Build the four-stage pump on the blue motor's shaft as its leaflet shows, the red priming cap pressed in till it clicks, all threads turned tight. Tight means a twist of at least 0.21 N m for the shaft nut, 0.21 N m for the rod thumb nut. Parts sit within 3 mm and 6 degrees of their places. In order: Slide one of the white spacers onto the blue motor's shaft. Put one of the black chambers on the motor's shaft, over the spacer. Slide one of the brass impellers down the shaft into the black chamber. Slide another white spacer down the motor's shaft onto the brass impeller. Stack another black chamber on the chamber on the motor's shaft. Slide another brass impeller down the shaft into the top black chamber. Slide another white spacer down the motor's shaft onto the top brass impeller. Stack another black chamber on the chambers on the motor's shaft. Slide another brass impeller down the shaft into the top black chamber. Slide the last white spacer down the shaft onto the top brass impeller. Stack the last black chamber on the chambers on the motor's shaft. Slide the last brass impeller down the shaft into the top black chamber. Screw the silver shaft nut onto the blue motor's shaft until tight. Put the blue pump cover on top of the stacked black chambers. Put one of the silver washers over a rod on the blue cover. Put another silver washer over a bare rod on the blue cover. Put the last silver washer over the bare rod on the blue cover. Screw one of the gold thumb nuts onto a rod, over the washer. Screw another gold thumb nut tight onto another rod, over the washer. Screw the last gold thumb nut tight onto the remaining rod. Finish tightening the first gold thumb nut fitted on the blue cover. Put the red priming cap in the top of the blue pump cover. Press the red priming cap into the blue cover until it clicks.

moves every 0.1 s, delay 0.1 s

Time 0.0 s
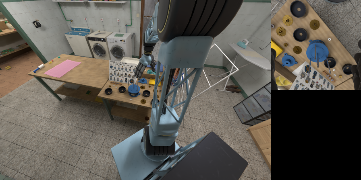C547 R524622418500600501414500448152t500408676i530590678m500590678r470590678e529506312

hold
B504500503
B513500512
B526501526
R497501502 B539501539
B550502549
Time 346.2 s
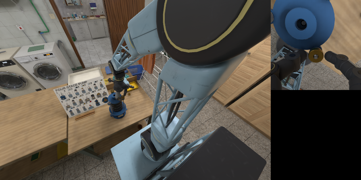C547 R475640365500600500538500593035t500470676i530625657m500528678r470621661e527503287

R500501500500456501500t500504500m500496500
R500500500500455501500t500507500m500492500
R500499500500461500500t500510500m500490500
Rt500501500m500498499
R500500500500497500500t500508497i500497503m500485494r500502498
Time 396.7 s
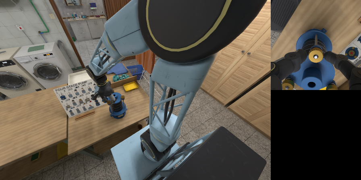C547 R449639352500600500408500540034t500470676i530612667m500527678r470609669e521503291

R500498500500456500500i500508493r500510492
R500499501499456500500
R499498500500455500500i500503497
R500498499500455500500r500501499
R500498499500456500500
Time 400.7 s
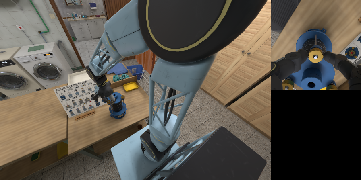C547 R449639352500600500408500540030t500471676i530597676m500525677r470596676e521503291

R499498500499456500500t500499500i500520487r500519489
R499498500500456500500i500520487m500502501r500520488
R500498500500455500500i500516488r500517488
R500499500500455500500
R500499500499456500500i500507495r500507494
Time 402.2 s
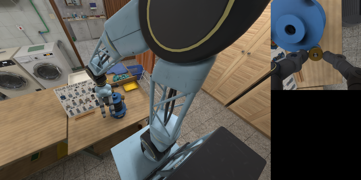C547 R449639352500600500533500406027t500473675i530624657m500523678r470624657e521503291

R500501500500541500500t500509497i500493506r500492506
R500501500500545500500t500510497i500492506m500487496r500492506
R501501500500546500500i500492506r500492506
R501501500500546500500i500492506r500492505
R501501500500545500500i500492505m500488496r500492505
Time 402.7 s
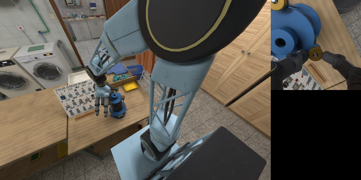C547 R449639352500600500468500405024t500474675i530612667m500522677r470612667e521503291

R501501499500545500500i500492505r500492505
R501501499500545500500i500493504r500492505
R501501499500545500500t500509497i500493504r500492505
R501501499500545500500i500494503r500492504
R501501499500545500500
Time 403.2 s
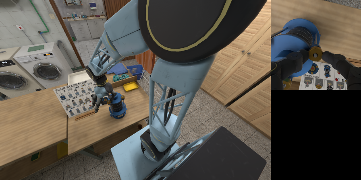C547 R449639352500600500411500455024t500474675i530602673m500521677r470600674e521503291

R501501499500545500500i500497501
R501501499500544500500i500497501r500497501
R501501498500544500500i500496501
R501501498500545500500
R500501498500545500500
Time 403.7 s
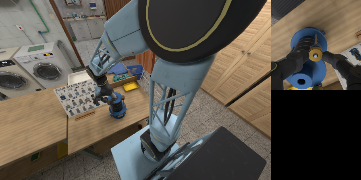C547 R449639352500600500403500523024t500474675i530596676m500522677r470595676e521503291

R500501499500545500500t500504499m500494498
R501501499500545500500t500499500i500502500m500499500
R501501499500542500500m500501500
R500501499500527500500t500498500i500501500
R500500500500511500500
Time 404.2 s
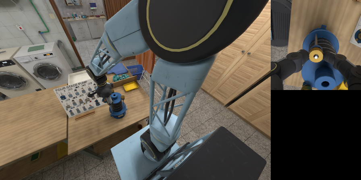C547 R449640352500600500446500584027t500474675i530596676m500524678r470594676e521503291

Rt500498500m500500499
Rt500497500m500501499
Rt500499500
R500500500500491500500
R500500500500474500500
R500500501500461500500
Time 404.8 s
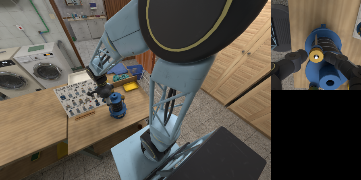C547 R449640352500600500452500588031t500471675i530596676m500526677r470594676e521503291

R500500501499456500500t500499500i500511494m500501501r500512494
R500500501499456500500i500517490m500502501r500520489
R500499500500456500500i500522486r500520489
R500499500500455501500t500499501i500518488r500518488
R500498500500455500500t500500501i500514490m500499501r500513490
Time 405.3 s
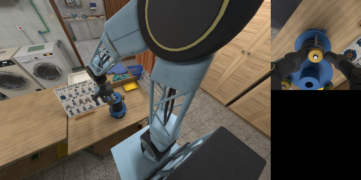C547 R449640352500600500406500533033t500471675i530611667m500527678r470612667e521503291

R500499500500456500500t500504500m500496500r500508493
R499498500500456500500t500505500m500495500
R500499499499456500500t500505500m500495500
R499500500499456500500t500501500m500499500
R499502500500461500500t500503499i500501499m500495498r500501499
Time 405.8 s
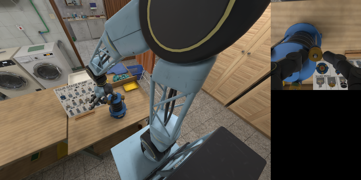C547 R449639352500600500413500450027t500473676i530623659m500523678r470622659e521503291

R500502500500490500500t500507497i500497502m500490496r500498502
R500502500500522500500t500510497i500493506m500486495r500494505
R500501500500541500500i500491507m500488496r500491507
R500501500500545500500i500493505m500487496r500491507
R501501500500545500500i500494504r500494504
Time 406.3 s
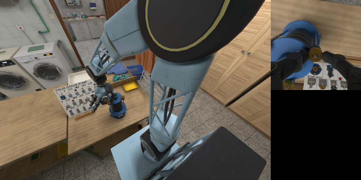C547 R449639352500600500411500455024t500474675i530615665m500521677r470616665e521503291

R501501500500545500500i500494504r500497502
R501501500501545500500t500509497i500494504
R501501500500545500500i500494504r500496502
R501501499500545500500
R501501499500544500500t500506498i500499501m500490497r500498501
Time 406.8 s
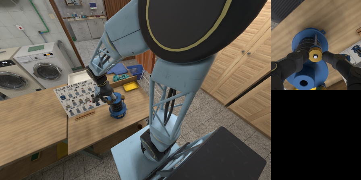C547 R449639352500600500408500538024t500475675i530605672m500522677r470607671e521503291

R500500499500544499500t500502499i500501499m500496499r500502499
R500501499500544500500t500499500i500502499m500499500r500504498
R500501499500526500500i500502499m500500499
R501500499500493500500t500499500i500503498m500501500
R500500500500467500500t500499500i500504498
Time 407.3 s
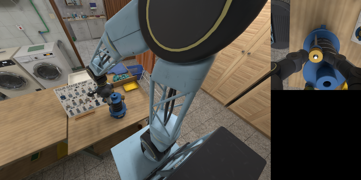C547 R449640352500600500447500585027t500474675i530604673m500524678r470609669e521503291

R500500501500456500500t500497500i500501499m500501500
R500500500500455500500i500503498
R500499500500455500500i500501499
R499499500500456500500i500503498m500501500r500501499
R499498500499456500500t500501500i500518486m500499500r500515488
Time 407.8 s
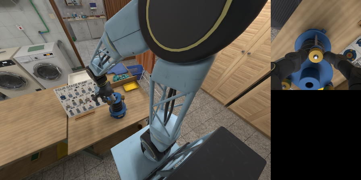C547 R449640352500600500406500533031t500471675i530607671m500525678r470609669e521503291

R500499500499455500500t500504500m500496500
R500498500500455500500
R500499500500456500500t500504500m500496500
R499500500500456500500t500501500m500499500
R500502501500462500500t500504499i500498501m500493498r500499501
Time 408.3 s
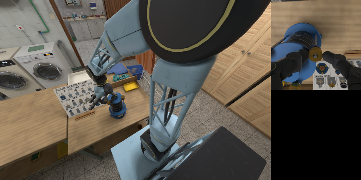C547 R449639352500600500413500450027t500473676i530624657m500523678r470624658e521503291

R500502500500490500500t500508498i500494505m500488496r500495505
R500502500500522500500t500509497i500492506m500487495r500491507
R500502500500541500500t500510497i500492506m500486495r500492507
R501501500500545500500i500492506r500492506
R501501500500546500500i500492505m500487496r500492506
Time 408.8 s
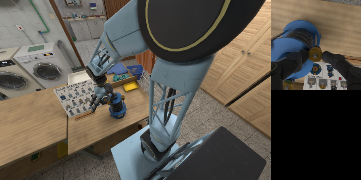C547 R449639352500600500408500462024t500474675i530616664m500521677r470616664e521503291

R501501500500546500500i500492505r500492505
R501501500500545500500i500492505r500492505
R501501499500545500500i500492505r500493504
R501501499500545500500i500492505r500493504
R501501499500545500500t500507498i500495503m500489497r500496502
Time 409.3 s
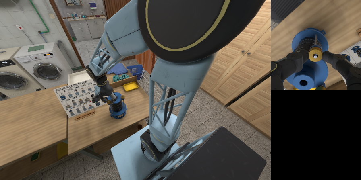C547 R449639352500600500405500530024t500475675i530605671m500521677r470605671e521503291

R501501499500545500500t500502499i500501499m500496499r500501499
R501501499500545500500t500499500i500505497m500499500r500504498
R500501499500536500500m500500499
R500500499500520500500t500499500m500500499
R500500500t500498500
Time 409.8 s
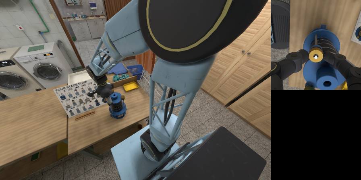C547 R449640352500600500450500587027t500474675i530605671m500524678r470606671e521503291

Rt500496500m500502500
Rt500497500
R500500500500497500500t500499500
R500500500500482500500i500507496m500502500r500506496
R500500500500466500500i500519486m500499500r500519486
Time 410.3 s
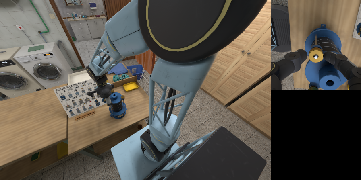C547 R449640352500600500453500588032t500471675i530606670m500526678r470606671e521503291

R500500500500457500500t500504500m500496500
R500500500500456500500
R500500500500456500500t500504500m500496500
R500500500500461500500t500504500m500501500
R500500500500490500500t500501500m500496499
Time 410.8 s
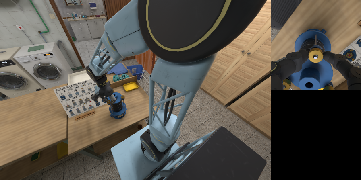C547 R449640352500600500404500527027t500474676i530624657m500524678r470623659e521503291

R500500501500522500500t500505499i500496504m500490497r500499501
R500500501500541500500t500508497i500493506m500484495r500495504
R500500500500545500500t500506498i500495504m500489496
R501499499500545500500t500502499i500501499m500498499r500499500
R501499499500542500500t500499500i500505495m500502500r500504497
